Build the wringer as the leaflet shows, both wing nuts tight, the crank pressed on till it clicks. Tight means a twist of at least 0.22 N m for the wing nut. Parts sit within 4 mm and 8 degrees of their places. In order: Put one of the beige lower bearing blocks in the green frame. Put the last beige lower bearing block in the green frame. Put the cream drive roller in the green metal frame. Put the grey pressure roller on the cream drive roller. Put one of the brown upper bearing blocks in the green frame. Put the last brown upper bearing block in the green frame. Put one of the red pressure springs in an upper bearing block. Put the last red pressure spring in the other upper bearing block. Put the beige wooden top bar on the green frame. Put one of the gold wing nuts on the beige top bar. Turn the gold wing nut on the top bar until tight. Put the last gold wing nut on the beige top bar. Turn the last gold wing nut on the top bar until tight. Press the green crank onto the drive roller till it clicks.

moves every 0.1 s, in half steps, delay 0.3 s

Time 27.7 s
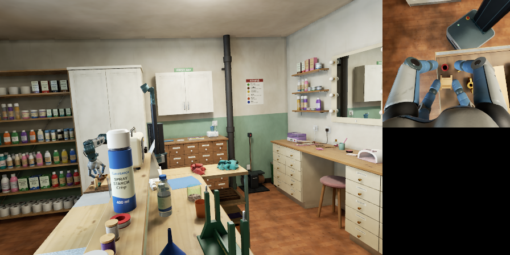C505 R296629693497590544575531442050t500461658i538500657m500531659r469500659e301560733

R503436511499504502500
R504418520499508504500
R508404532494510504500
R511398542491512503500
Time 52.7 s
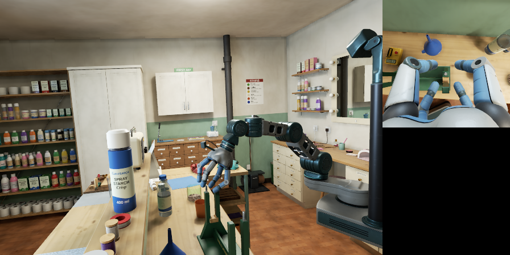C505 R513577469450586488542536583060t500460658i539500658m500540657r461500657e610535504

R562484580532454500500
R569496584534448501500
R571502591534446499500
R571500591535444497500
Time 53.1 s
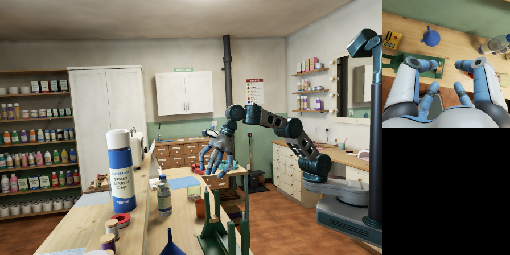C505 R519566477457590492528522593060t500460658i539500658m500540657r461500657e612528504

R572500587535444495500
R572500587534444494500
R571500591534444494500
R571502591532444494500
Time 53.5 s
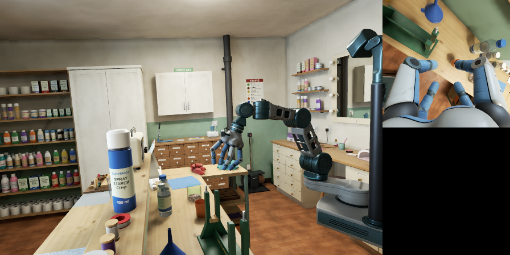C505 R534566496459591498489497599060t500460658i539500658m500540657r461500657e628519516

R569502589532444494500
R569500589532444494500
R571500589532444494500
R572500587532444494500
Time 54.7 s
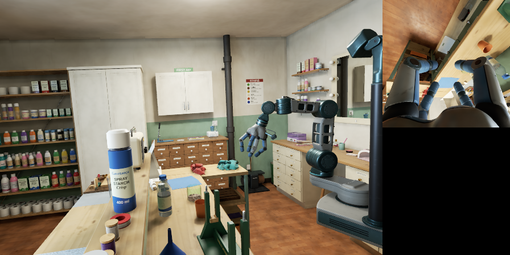C505 R579566552464592516407463503060t500460658i539500658m500540657r461500657e673513536

R512500515
hold
hold
hold
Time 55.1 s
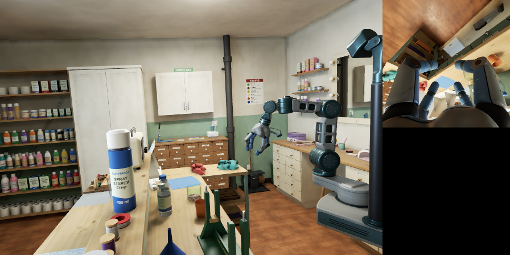C505 R588566563469593520406474477060t500460658i539500658m500540657r461500657e677513538

Rt500511500i513500500m500490501r487500500
Ri519500502r481500502
Ri519500501m500490500r481500501
Ri519500500r481500500
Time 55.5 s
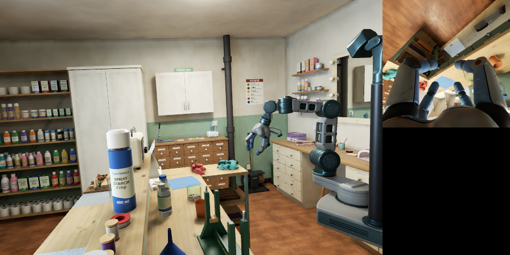C505 R588566564469593520406474476060t500460658i539500658m500540657r461500657e677513538

Ri520500499r481500499
Ri519500498r481500498
Ri519500497r481500497
Ri519500495r481500495
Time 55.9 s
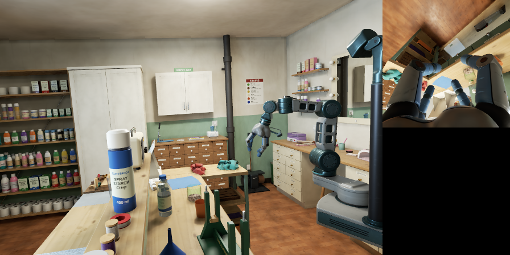C505 R588566564469593520406474476039t500471658i560500659m500529658r441500658e677513538

Ri519500494r481500494
Ri519500493r481500493
Ri516500494r485500495
Ri512500495r489500496
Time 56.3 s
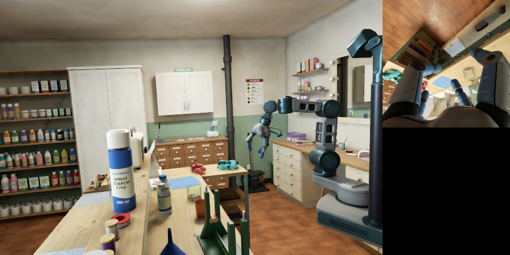C505 R588566564469593520406474477038t500471658i583500656m500529657r418500656e677513538

Ri509500496r492500497
Ri508500496r492500497 B503500497
Ri507500497r493500497 B510500491
Ri506500497r493500497 B517500483
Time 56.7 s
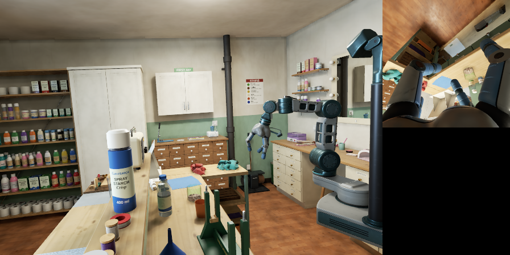C505 R588566564469593520406474477038t500471658i603500649m500529657r398500649e677513538

Ri506500497r494500497 B524500477
Ri506500497r494500497 B530499471
Ri506500497r494500497 B536499465
R501500504i506500497r494500497 B542498460
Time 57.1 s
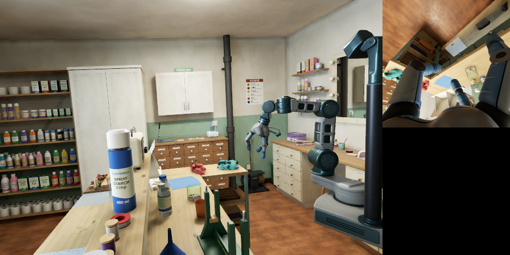C505 R588566569470593521406474479038t500471658i612500645m500529657r390500646e676513541

Ri506500496r494500496 B548498455
Ri507500495r494500495 B553498451
Ri505500495r493500495 B558497447
Ri503500497 B562497441
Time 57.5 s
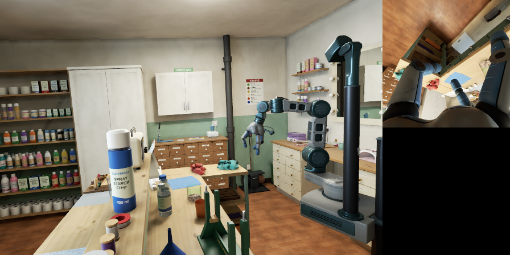C505 R589566593472593524404474489038t500471658i619500641m500529657r382500642e674513556

B565496439
B568496437
R502500501r500500499 B570496435
Rr499500499 B571496434
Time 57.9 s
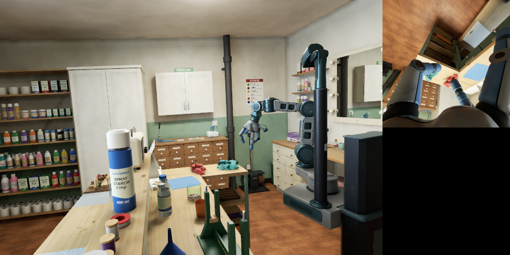C505 R595566630477593528403474505038t500471658i625500636m500529657r374500636e672513580

B572495432
Rr499500499 B572495432
Rr499500499 B571495434
B570495436
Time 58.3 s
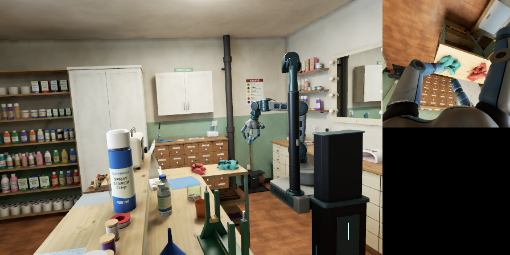C505 R609566673483593532406474524038t500471658i625500637m500529657r373500635e676513608

B568496437
B566496440
B562496442
B558496445
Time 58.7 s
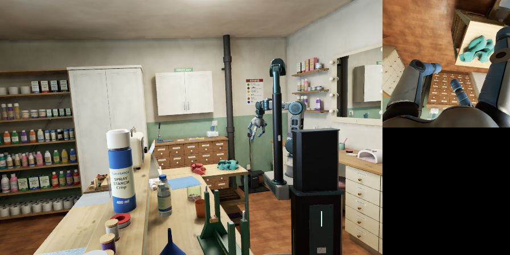C505 R634566714490593535413474543038t500471658i625500637m500529657r372500635e685513637

B554497451
B549497457
B543498461
R499498497 B538498466
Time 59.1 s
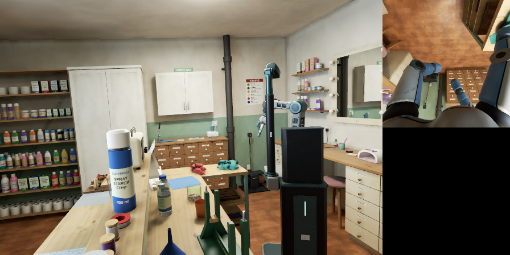C505 R662567745496593536422474558038t500471658i625500637m500529657r372500635e698513659

B532498472
R498500499 B525499478
B518499486
R497498497 B511499491
